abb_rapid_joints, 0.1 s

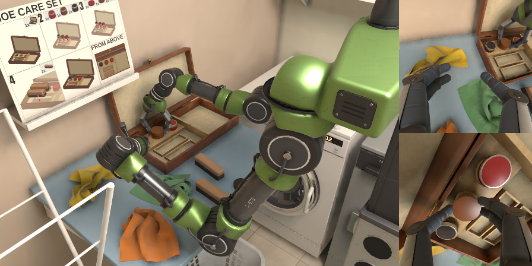R joints -14 49 50 18 -64 151, 770 -18 936, 0 0 -100, -76 -64 0, 44, tips 0 -30 144, 12 30 146, -12 33 146. L joints 19 17 110 65 -106 66, 630 238 1041, 68 -28 -67, -35 -94 3, 55, tips 0 37 145, 12 -36 147, -12 -35 146. Torso joints 619. Base. Camera -179 808 1815, 53 -61 -59, -75 -66 -1
T_ROB_R: MoveAbsJ [-13.9,49.0,50.3,18.4,-63.5,150.8], vmax, fine, tool0;
T_ROB_R: g_MoveTo 44.2;
T_ROB_R: Set_thumb [0.0,-30.0,144.5];
T_ROB_R: Set_index [11.5,29.8,145.9];
T_ROB_R: Set_middle [-11.5,32.7,146.3];
T_ROB_L: MoveAbsJ [19.1,17.1,110.2,64.8,-106.5,65.6], vmax, fine, tool0;
T_ROB_L: g_MoveTo 55.0;
T_ROB_L: Set_thumb [0.0,37.0,145.1];
T_ROB_L: Set_index [11.5,-35.6,146.7];
T_ROB_L: Set_middle [-11.5,-34.7,146.1];
Set_torso [619.0];
Set_base [0.0,0.0,0.0];

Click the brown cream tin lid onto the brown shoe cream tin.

T_ROB_R: MoveAbsJ [-13.9,49.0,48.7,18.7,-62.0,150.3], vmax, fine, tool0;
T_ROB_R: g_MoveTo 29.4;
T_ROB_R: Set_thumb [0.0,1.6,132.7];
T_ROB_R: Set_index [11.5,3.4,137.3];
T_ROB_R: Set_middle [-11.5,4.1,137.7];
T_ROB_L: MoveAbsJ [19.0,17.2,110.0,64.8,-106.4,65.5], vmax, fine, tool0;
T_ROB_L: g_MoveTo 54.8;
T_ROB_L: Set_thumb [0.0,36.7,145.0];
T_ROB_L: Set_index [11.5,-35.8,146.7];
T_ROB_L: Set_middle [-11.5,-34.2,146.2];
